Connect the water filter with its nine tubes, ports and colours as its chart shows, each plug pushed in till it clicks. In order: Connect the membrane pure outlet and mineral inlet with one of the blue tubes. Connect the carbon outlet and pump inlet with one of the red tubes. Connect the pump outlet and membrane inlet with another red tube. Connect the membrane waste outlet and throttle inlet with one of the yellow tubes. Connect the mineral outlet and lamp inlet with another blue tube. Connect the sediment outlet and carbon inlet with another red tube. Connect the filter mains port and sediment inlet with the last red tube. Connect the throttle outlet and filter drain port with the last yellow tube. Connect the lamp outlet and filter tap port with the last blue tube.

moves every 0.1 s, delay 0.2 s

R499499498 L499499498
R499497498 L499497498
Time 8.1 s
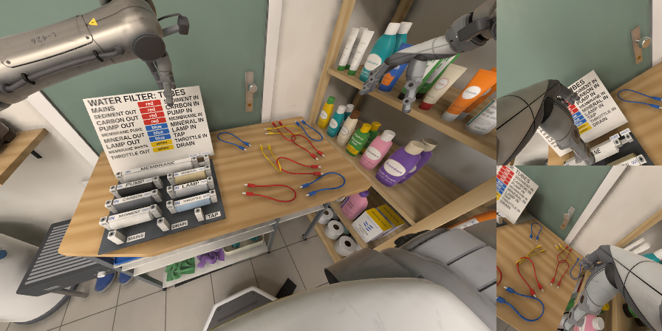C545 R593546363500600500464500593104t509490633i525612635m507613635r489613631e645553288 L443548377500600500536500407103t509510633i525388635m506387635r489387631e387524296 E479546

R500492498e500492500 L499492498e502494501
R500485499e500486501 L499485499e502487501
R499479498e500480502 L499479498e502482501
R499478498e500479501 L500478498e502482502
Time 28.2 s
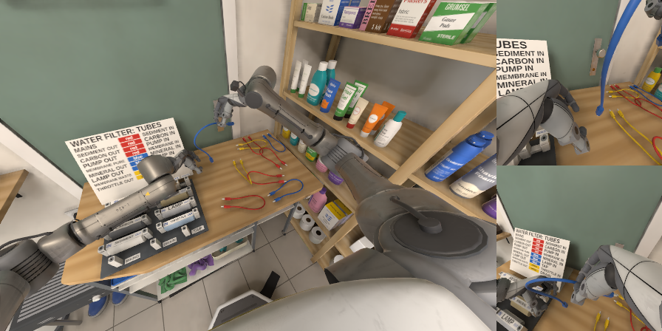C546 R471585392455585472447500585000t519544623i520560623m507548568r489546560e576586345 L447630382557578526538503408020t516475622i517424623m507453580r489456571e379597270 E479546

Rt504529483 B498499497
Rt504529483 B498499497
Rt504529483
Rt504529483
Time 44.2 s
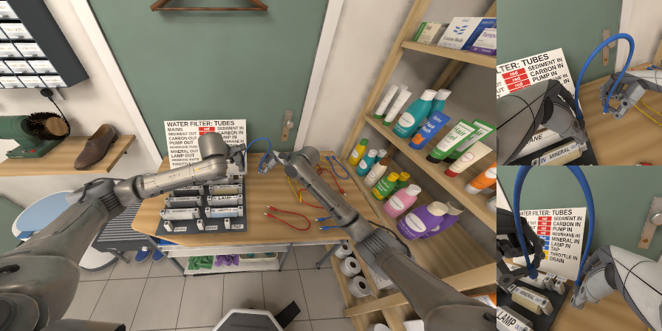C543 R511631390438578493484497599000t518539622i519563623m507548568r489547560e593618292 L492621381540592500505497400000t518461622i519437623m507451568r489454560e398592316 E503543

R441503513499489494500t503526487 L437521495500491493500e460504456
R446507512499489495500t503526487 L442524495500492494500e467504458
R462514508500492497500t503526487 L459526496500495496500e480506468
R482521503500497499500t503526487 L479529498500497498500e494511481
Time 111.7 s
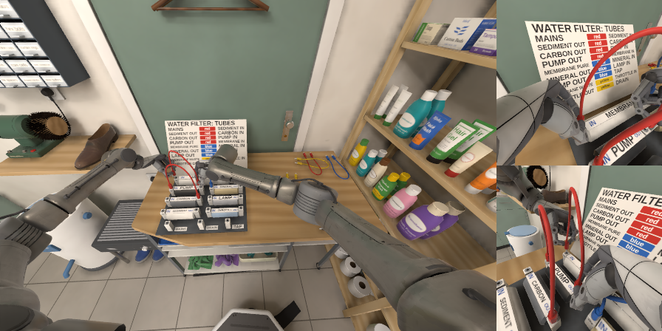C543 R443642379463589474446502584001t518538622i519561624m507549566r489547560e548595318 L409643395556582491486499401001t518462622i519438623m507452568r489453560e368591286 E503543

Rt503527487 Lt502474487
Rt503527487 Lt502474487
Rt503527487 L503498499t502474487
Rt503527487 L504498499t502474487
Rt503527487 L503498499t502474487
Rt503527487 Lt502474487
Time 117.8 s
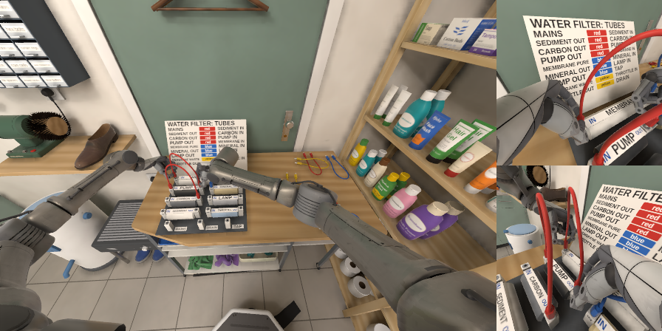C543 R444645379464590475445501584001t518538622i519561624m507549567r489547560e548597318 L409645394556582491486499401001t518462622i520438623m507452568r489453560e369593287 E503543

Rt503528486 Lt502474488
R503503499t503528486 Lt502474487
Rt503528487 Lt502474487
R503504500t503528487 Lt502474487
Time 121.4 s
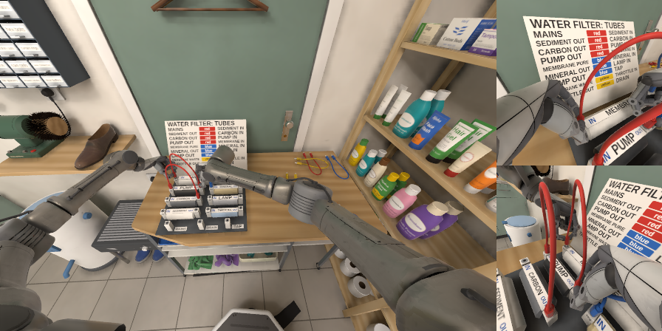C543 R443646380472593475444505583002t517537622i519561624m507549567r489547560e544594319 L409645394556582491486499401001t518462622i519438623m507452568r489453560e369593286 E503543

Rt503528487 Lt502474487
R501499499t503528487 Lt502474488
R501494499t503528487 Lt502474488
R501490499t503528486 Lt502474488
R502489499t503528486i506474482 Lt502474487
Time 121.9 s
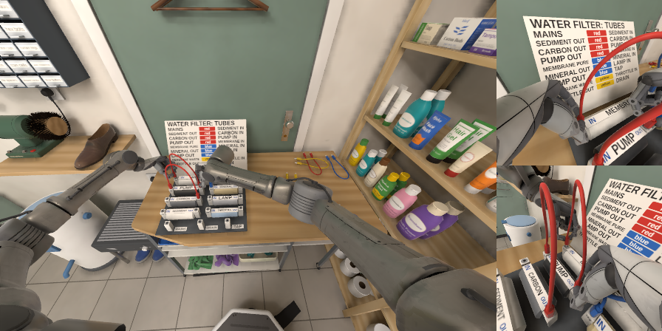C543 R443646379472593475444505583002t517537622i519561624m507549567r489547560e544594318 L409645394556582491486499401001t518462622i519438623m507452568r489453560e369593286 E503543

R502492499t503528486 L501499499t502474487
Rt503528486 Lt502474487
Rt503528486 Lt502474488
Rt503528486 Lt502474488
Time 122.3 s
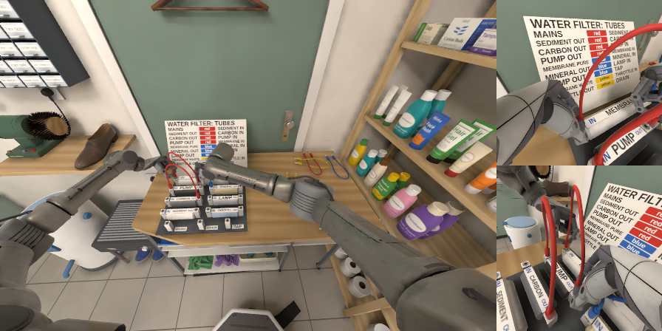C543 R443643379472593475444505583001t517537622i519561624m507549567r489547560e545593319 L409645394556582491486499401001t518462622i519438623m507452568r489453560e369593286 E503543

Rt503528486 Lt502474488
R502500499t503528486 Lt502474487
R503502499t503528486 Lt502474487
R503504499t503528486 Lt502474488
R502504499t503528486 Lt502474488
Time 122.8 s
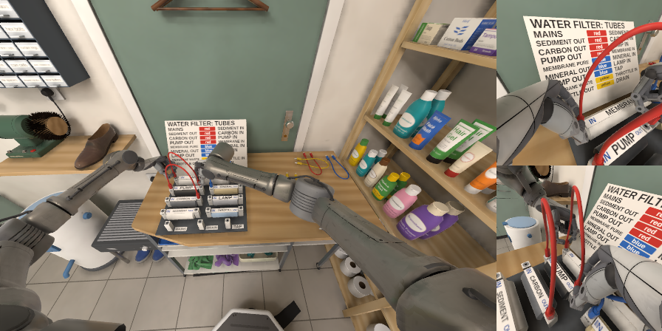C543 R443643379472592475444505583001t517537622i519561624m507549567r489547560e545593319 L409645394556582491486499401001t518462622i519438623m507452568r489453560e369592286 E503543

R501504499t503528486 Lt502474488
R502504499t503528486 Lt502474488
R502504499t503528486 Lt502474487
R502505499t503528486 Lt502474487
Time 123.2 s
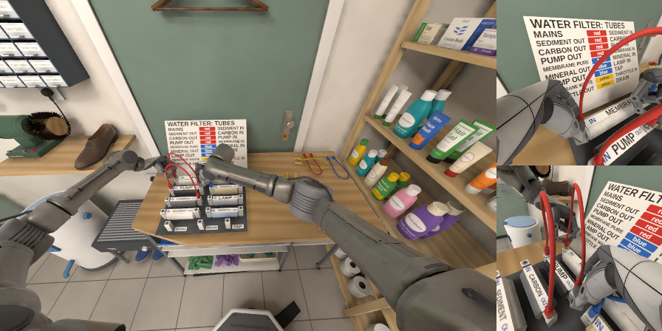C543 R444645380471592475444505583001t518537622i519561624m507549567r489547560e545593319 L409645394556582491486499401001t518462622i519438623m507452568r489453560e369593286 E503543

R501499499t503528487 Lt502474488
R502498499t503528487 Lt502474488
Rt503528487 Lt502474488
Rt503528486 Lt502474487
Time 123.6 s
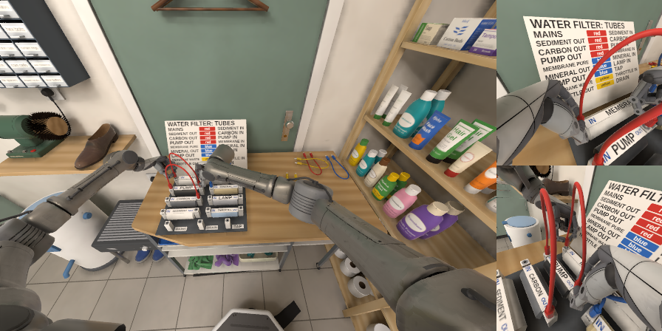C543 R443645380472592475444505583001t518537622i519561624m507549567r489547560e545594319 L409645394556582491486499401001t518462622i519438623m507452568r489453560e369593286 E503543

Rt503528486 Lt502474487
Rt503528486 Lt502474488
Rt503528486 Lt502474488
R503501499t503528487 Lt502474488
Rt503528487 Lt502474488
R503502500t503528486 Lt502474488
Rt503528486 Lt502474487
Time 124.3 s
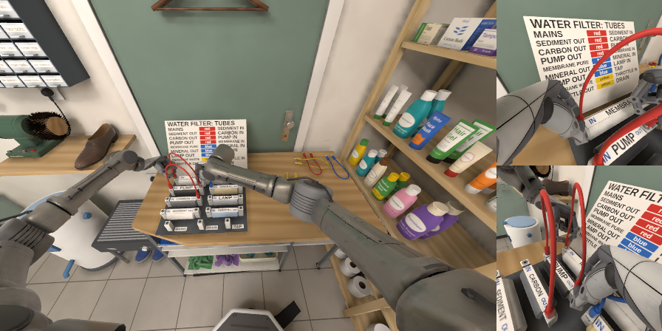C543 R444645379471592475444505583001t518538622i519561624m507549567r489547560e545594319 L409645394556582491486499401001t518462622i519438623m507452568r489453560e369593286 E503543

Rt503528486 Lt502474487
R502500499t503528487 Lt502474488
Rt503528487 Lt502474488
R503500500t503528487 Lt502474488
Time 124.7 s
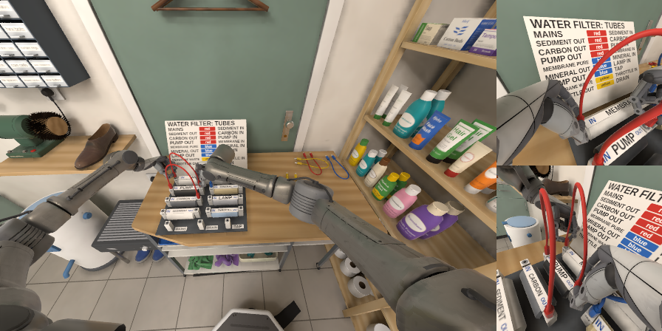C543 R444645380471592475444505583001t518538622i519561624m507549567r489547560e545594319 L409645394556582491486499401001t518462622i519438623m507452568r489453560e369593286 E503543

R504499499t503528486 Lt502474487
R501499498t503528486 Lt502474487
R500500498t503528486 Lt502474488
R501502498t503528487 Lt502474488
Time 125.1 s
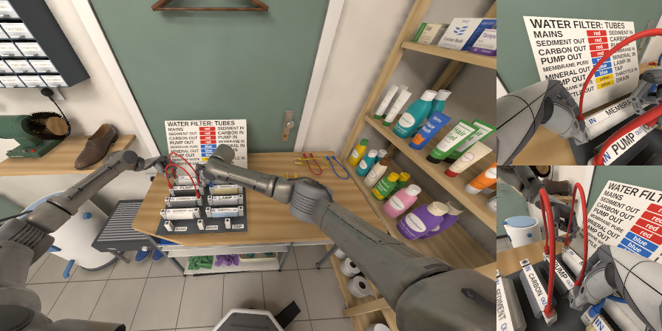C543 R444645380471592475444505583001t518538622i519561624m507549567r489547560e545594319 L409645394556582491486499401001t518462622i519438623m507452568r489453560e369593286 E503543

Rt503528487 Lt502474488
R502502499t503528487 Lt502474488
Rt503528487 Lt502474488
R501501498t503528487 Lt502474488
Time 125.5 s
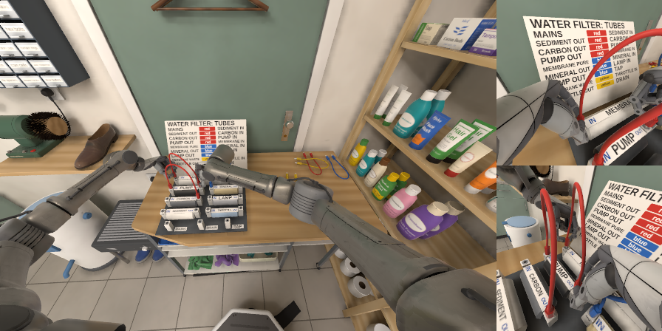C543 R443645379471592475444505583001t518538622i519561624m507549567r489547560e545594319 L409645394556582491486499401001t518462622i519438623m507452568r489453560e369593286 E503543

R501500498t503528487 Lt502474487
R501501498t503528487 Lt502474487
R501502499t503528486 Lt502474488
Rt503528486 Lt502474488
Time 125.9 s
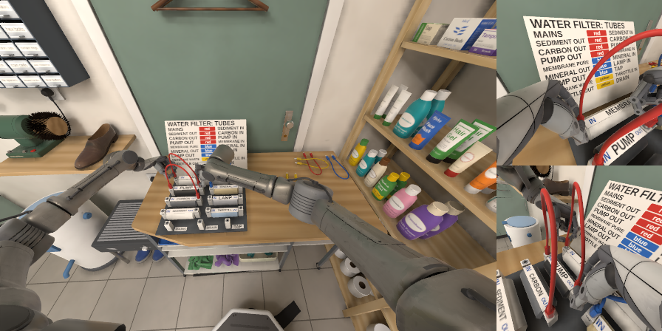C543 R443645379472593475444505583001t518538622i519561624m507549567r489547560e545594319 L409645394556582491486499401001t518462622i519438623m507452568r489453560e369593286 E503543

R501503499t503528487 Lt502474488
Rt503528487 Lt502474487
R502503498t503528487 Lt502474487
R501504498t503528487 Lt502474488
Rt503528487 Lt502474488
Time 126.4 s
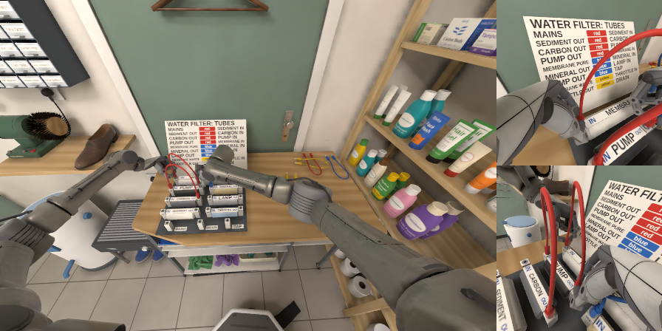C543 R443645380472593475444505583001t518537622i519561624m507549567r489547560e544594319 L409645394556582491486499401001t518462622i519438623m507452568r489453560e369593287 E503543

R501505499500500499500t503528487 Lt502474488
R501505498t503528487 L501499499t502474488
R501505498500499499500t503528487 Lt502474488
R501505498499499499500t503528487 Lt502474487
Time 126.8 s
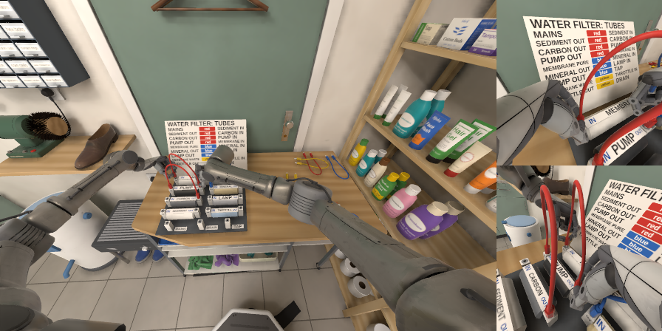C543 R443646380472593475444505583001t518537622i519561624m507549567r489547560e544594318 L409645394556582491486499401001t518462622i519438623m507452568r489453560e369593287 E503543

R501506498499499499500t503528487 Lt502474487
R501507498t503528487 Lt502474487
Rt503528487 Lt502474488
R501507498500500499500t503528487 Lt502474488
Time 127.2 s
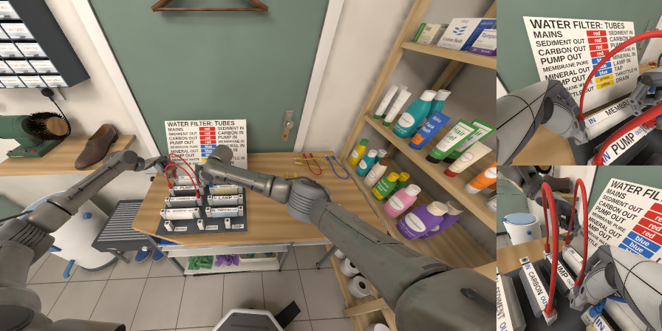C543 R443646380474593475443506582001t518537622i519561624m507549567r489547560e543593319 L409645395556582491486499401001t518462622i519438623m507452568r489453560e369593287 E503543

Rt503528487 Lt502474487
Rt503528487 Lt502474487
R501507498499500500500t503528487 Lt502474487
Rt503528488 Lt502474488
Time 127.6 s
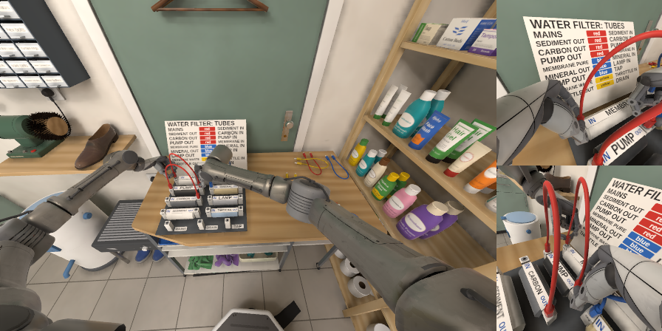C543 R443647380475594476443506582001t518537622i519561623m507549567r489547560e542593319 L409645395556582491486499401001t518462622i519438623m507452568r489453560e369593287 E503543

Rt503528488 Lt502474488
R502506498499500499500t503528488 Lt502474487
R502505498t503528487 Lt502474487
R502504498t503528487 Lt502474487
R502503497t503528487 Lt502474488
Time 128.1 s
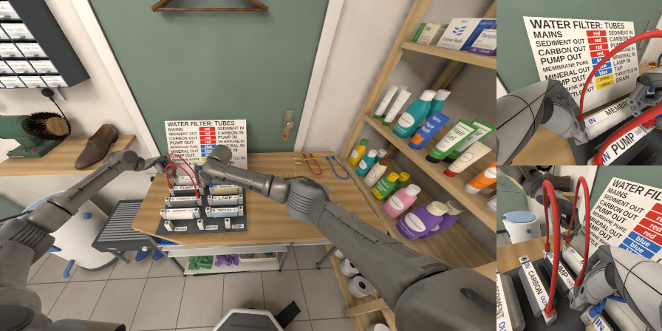C542 R443647380476594475443507582001t518537622i519561623m507549567r489547560e542593319 L409645395556582491486499401001t518462622i519438623m507452568r489453560e369593287 E503543

Rt503528487 Lt502474488
R501502498t503528487 Lt502474488
Rt503528487 Lt502474487
Rt503528487 Lt502474487
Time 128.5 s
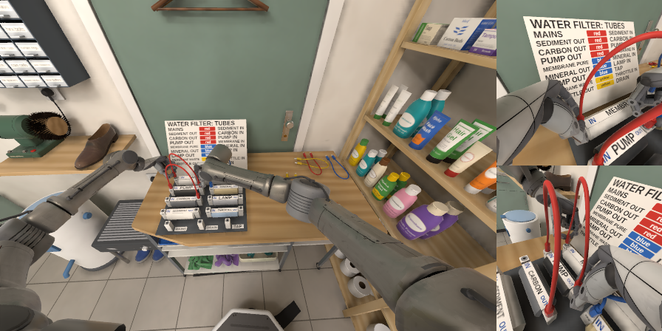C543 R443646380476594475443507582001t518537622i519561623m507549567r489547560e542593319 L409645394556582491486499401001t518462622i519438623m507452568r489453560e369593286 E503543

Rt503528487 Lt502474488
R502503498500499501500t503528487 Lt502474488
Rt503528487 Lt502474488
R502504498t503528487 Lt502474487
R501505498t503528487 Lt502474487
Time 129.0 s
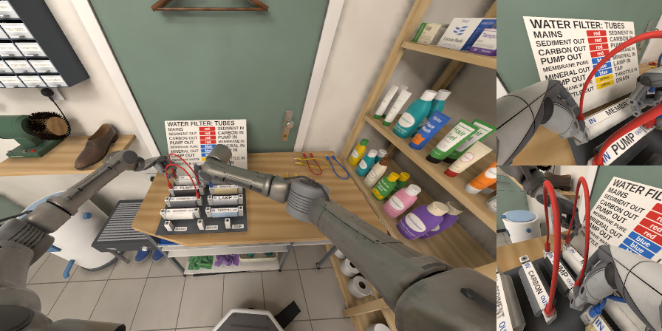C543 R443646380476594475443507582002t518537622i519561623m507549567r489547560e542593319 L409645394556582491486499401001t518462622i519438623m507452568r489453560e369593286 E503543

R501499499500500500500t503528487 L501499499t502474487
Rt503528487 Lt502474488
Rt503528487 Lt502474488
Rt503528487 Lt502474488
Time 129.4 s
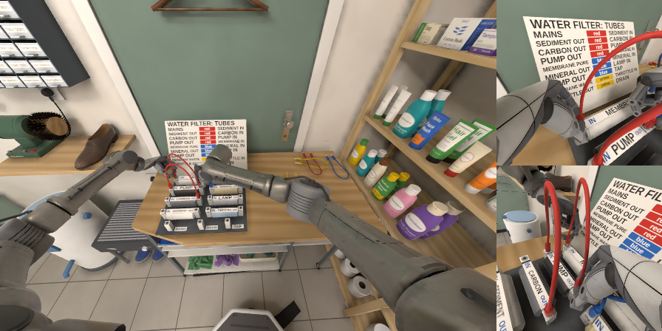C543 R443646380476594476443507582001t517537622i519561624m507549567r489547560e543593319 L409645394556582491486499401001t518462622i519438623m507452568r489453560e369593286 E503543

Rt503528487 Lt502474487
Rt503528487 Lt502474487
R501498499t503528487 Lt502474487
R501494499t503528487 Lt502474488
R501490499t503528486 Lt502474488
R501489499t504528486 Lt502474488
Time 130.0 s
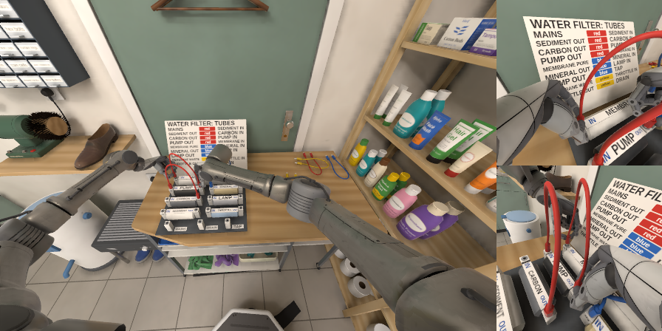C543 R443646379476594476443507582001t517537622i519561624m507549567r489547560e543593319 L409645394556582491486499401001t518462622i519438623m507452568r489453560e369592286 E503543

R502492498t504528486 Lt502474487
Rt503528486 Lt502474487
Rt503528486 Lt502474487
Rt503528486 Lt502474488
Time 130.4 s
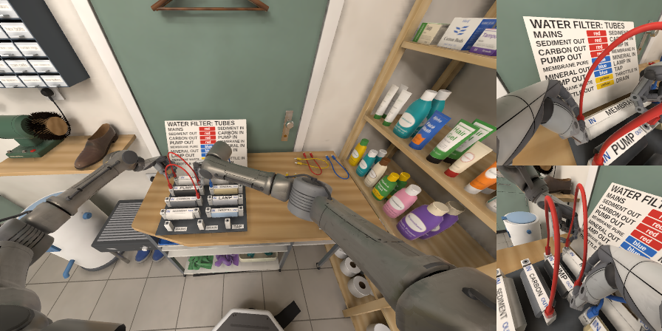C543 R443643379476594476443507582001t518537622i519561624m507549567r489547560e544592319 L409645394556582491486499401001t518462622i519438623m507452568r489453560e369592286 E503543

Rt503528486 Lt502474488
R501499499t503528486 Lt502474488
Rt503528486 Lt502474487
R501499499500500501500t503528486 Lt502474487
R503501499499500504500t503528487 Lt502474488
R505503500498500508500t503528487 Lt502474488
R505504500498500507500t503528486 Lt502474488
R503505499t503528486 Lt502474487
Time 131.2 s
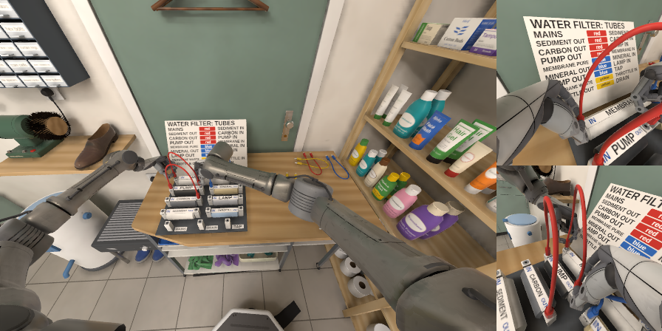C543 R444643379473593475443505582001t518537622i519561624m507549567r489547560e544592319 L409645394556582491486499401001t518462622i519438623m507452568r489453560e369592286 E503543

R501504498t503528486 Lt502474487
R500504498t503528487 Lt502474487
R501505499t503528487 Lt502474488
R502505499t503528487 Lt502474488
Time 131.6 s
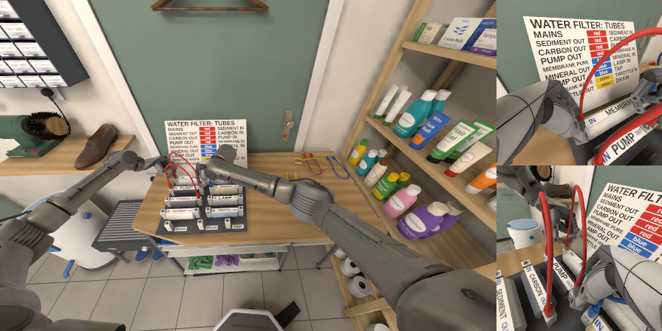C543 R444645380469592474443504582001t518537622i519561624m507549567r489547560e546595318 L409645394556582491486499401001t518462622i519438623m507452568r489453560e369592286 E503543

R502498499t503528487 Lt502474487
Rt503528487 Lt502474487
Rt503528486 Lt502474487
Rt503528486 Lt502474488
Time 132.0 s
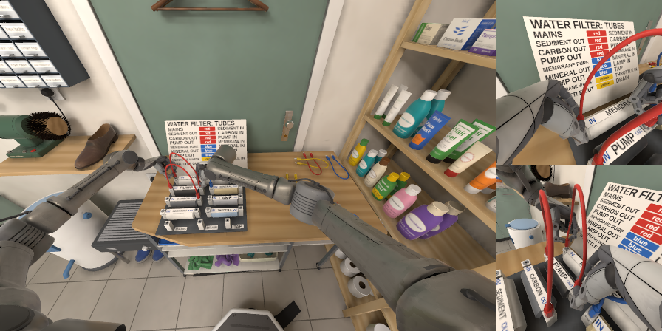C543 R444645380469592474443504582001t517537622i519561624m507549567r489547560e546595318 L409645394556582491486499401001t518462622i519438623m507452568r489453560e369593286 E503543

Rt503528486 Lt502474488
Rt503528486 Lt502474488
R502500499t503528486 Lt502474487
R502501499t503528486 Lt502474487
R502502499t503528487 Lt502474487
Rt503528487 Lt502474488
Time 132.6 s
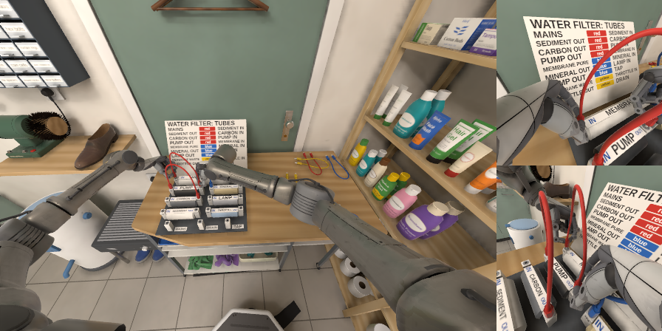C543 R444645380469592474443504582001t518537622i519561624m507549567r489547560e546595318 L409645394556582491486499401001t518462622i519438623m507452568r489453560e369592286 E503543

R502502499t503528487 Lt502474488
Rt503528486 Lt502474487
R502501499t503528487 Lt502474487
R502500499t503528487 Lt502474487
Rt503528487 Lt502474488
R503499499t503528486 Lt502474488
R503499498t503528486 Lt502474488
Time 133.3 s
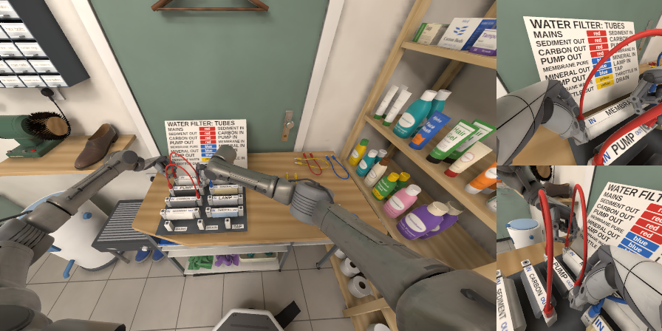C543 R444645380469592474443504582001t518537622i519561624m507549567r489547560e546595318 L409645394556582491486499401001t518462622i519438623m507452568r489453560e369593286 E503543

R502500498t503528486 Lt502474487
R502502499t503528486 Lt502474487
Rt503528487 Lt502474487
R501502499t503528487 Lt502474488
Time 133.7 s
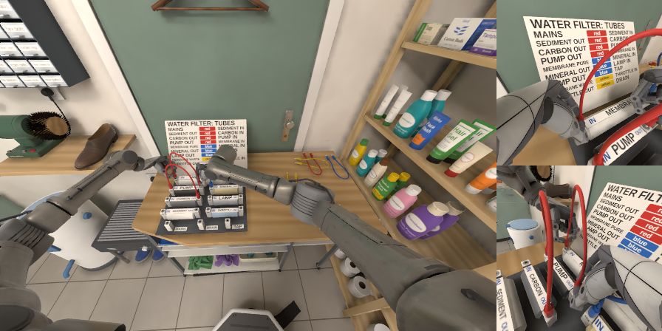C543 R444645380469592474443504582001t518537622i519561624m507549567r489547560e546595318 L409645394556582491486499401001t518462622i519438623m507452568r489453560e369592286 E503543

R501503499t503528487 Lt502474488
Rt503528487 Lt502474487
R502503499t503528487 Lt502474487
R501503498t503528487 Lt502474487
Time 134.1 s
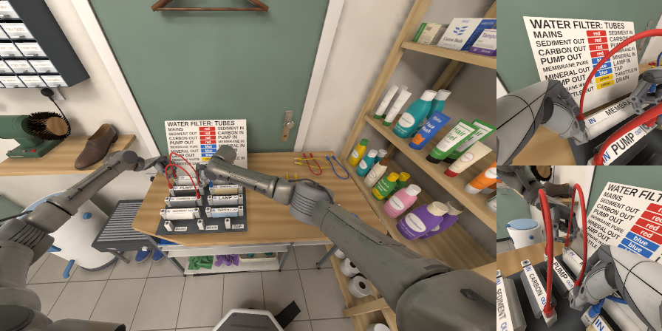C543 R444645380469592474443504582001t518537622i519561624m507549567r489547560e545595318 L409645394556582491486499401001t518462622i519438623m507452568r489453560e369593286 E503543

R501504498t504528487 Lt502474487
Rt503528487 Lt502474488
R502504499500499500500t503528487 Lt502474488
R501504498500499499500t503528487 Lt502474487
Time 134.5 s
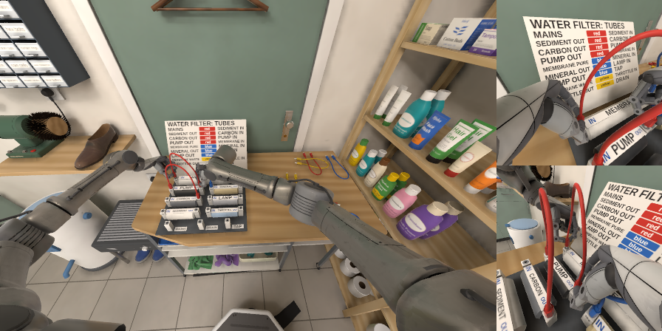C543 R444646380469592474443504582001t518537622i519561624m507549567r489547560e545595318 L409645394556582491486499401001t518462622i519438623m507452568r489453560e369593286 E503543

R501505498t503528487 Lt502474487
R501505498499500499500t503528487 Lt502474487
R501505498499500499500t504528487 Lt502474487
R501506498499499499500t503528487 Lt502474487
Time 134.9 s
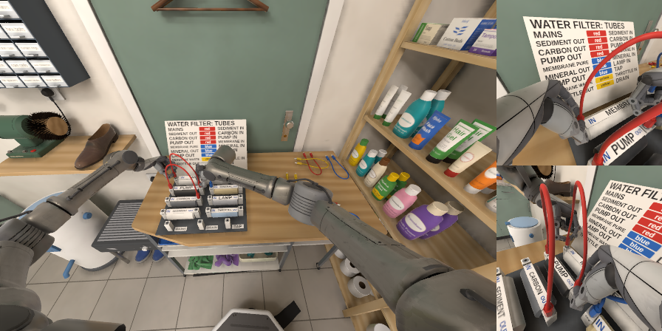C543 R444646380471592474442504581001t518537622i519561624m507549567r489547560e544595318 L409645394556582491486499401001t518462622i519438623m507452568r489453560e369593286 E503543

R502506498500499499500t503528487 Lt502474487
R501507498t503528487 Lt502474487
R501507498499500499500t503528487 Lt502474487
R502506498499500499500t503528487 Lt502474487
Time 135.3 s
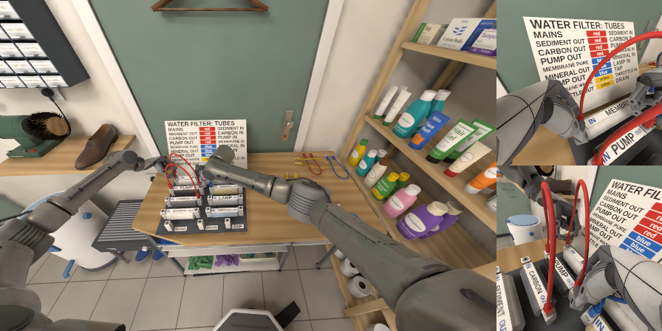C543 R443647380473593475442505581001t518537622i519561624m507549567r489547560e543594319 L409645395556582491486499401001t518462622i519438623m507452568r489453560e369593287 E503543

R501506498500500499500t503528487 Lt502474487
R501507498t503528487 Lt502474488
R502506498t503528487 Lt502474488
R502504498t503528487 Lt502474487
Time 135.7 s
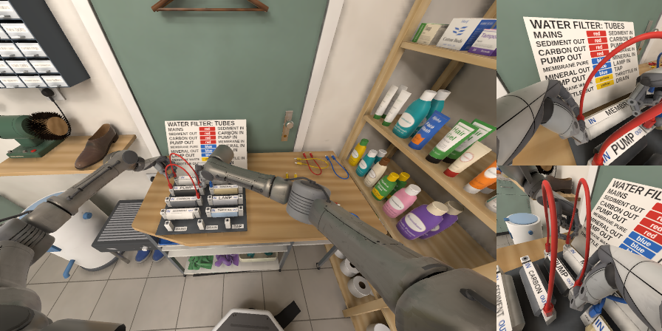C542 R443647380474593475442506581002t517537622i519561623m507549567r489547560e543594319 L409645395556582491486499401001t518462622i519438623m507452568r489453560e369593287 E503543

R502503498t503528487 Lt502474487
R502503498499499500500t503528487 L501499499t502474487
Rt503528487 Lt502474488
R502502498t503528487 Lt502474488
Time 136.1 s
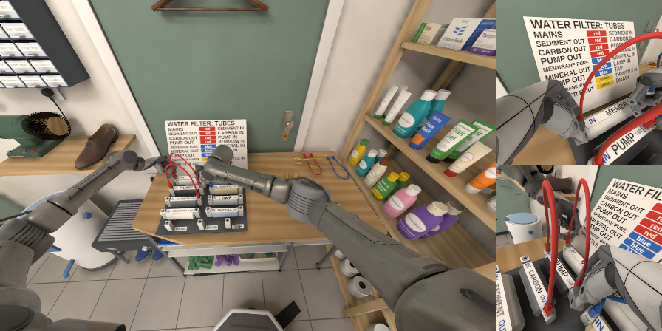C543 R444647380474593475442506581002t518537622i519561623m507549567r489547560e543594319 L409645395556582491486499401001t518462622i519438623m507452568r489453560e369593287 E503543

Rt503528487 Lt502474487
Rt503528487 Lt502474487
R501502498t503528487 Lt502474487
R501503498500500500500t503528487 Lt502474487
Rt503528487 Lt502474487
R501504498t503528487 Lt502474487
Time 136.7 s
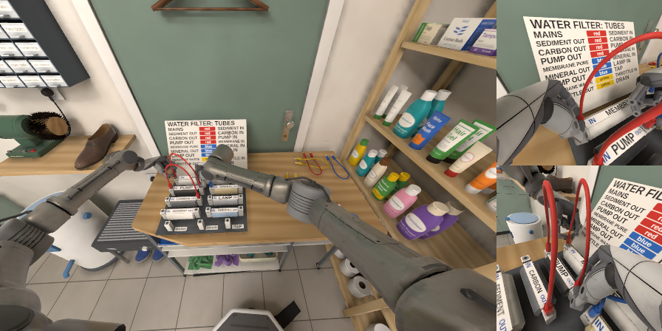C543 R444647380475593475441506581001t517537622i519561624m507549567r489547560e543593319 L409645394556582491486499401001t518462622i519438623m507452568r489453560e369592286 E503543

R501505498500500501500t503528487 Lt502474487
R501506498t503528487 Lt502474487
R502507498t503528487 Lt502474487
Rt503528487 Lt502474487
